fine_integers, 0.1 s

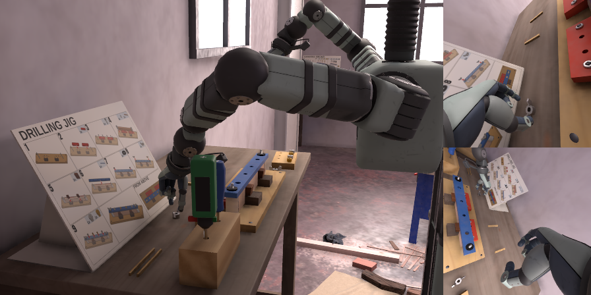R 406 -323 284, 0 1 -100, 87 50 0, 23, tips 14 15 90, 14 64 91, 5 37 62, -9 34 55. L 542 108 36, 0 1 -100, -75 66 0, 24, tips 12 -14 104, 13 -65 105, 5 -36 62, -9 -34 55. Base. Camera 146 1099 432, 27 -94 -23, -96 -27 0
40586,-32296,28428,-15762,-27122,-63,2316,1366,1488,9024,1354,6432,9136,511,3696,6192,-876,3358,5489,54191,10761,3642,-12867,28624,85,2387,1240,-1400,10442,1278,-6475,10541,526,-3620,6240,-855,-3401,5529,0,0,0

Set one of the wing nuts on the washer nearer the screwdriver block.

40593,-32167,28428,-15761,-27119,-70,2309,1362,1500,9016,1351,6436,9130,514,3699,6167,-878,3357,5499,54186,10762,3647,-12868,28624,81,2428,1250,-1385,10442,1300,-6398,10535,525,-3611,6240,-854,-3422,5527,3,2,-3
